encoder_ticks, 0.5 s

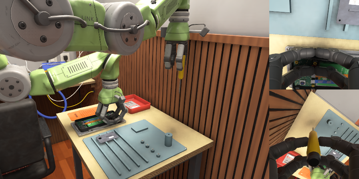R joints -12 36 36 46 105 165 -91, 626 -86 1062, 0 0 -100, -89 -46 0, 11, tips 19 -14 130, 18 13 131, -18 6 130, -18 -6 130. L joints -12 10 11 84 132 130 139, 500 111 833, 1 1 -100, -100 9 -1, 0, tips 18 7 130, 18 -6 129, -18 -6 128, -18 7 128. Torso joints 770. Base. Camera 116 -478 1218, 61 72 -34, 76 -65 0
1916,2460,2452,2577,3242,3922,1015,11,19,-14,130,18,13,131,-18,6,130,-18,-6,130,1912,2158,2171,3000,3553,3531,3634,0,18,7,130,18,-6,129,-18,-6,128,-18,7,128,770,0,0,2048

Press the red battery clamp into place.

1917,2471,2438,2577,3247,3917,1020,0,18,-6,126,25,-1,123,-18,-5,122,-18,6,122,1916,2167,2154,2985,3580,3496,3651,0,18,6,129,18,-3,128,-18,-4,128,-18,4,129,769,0,0,2048
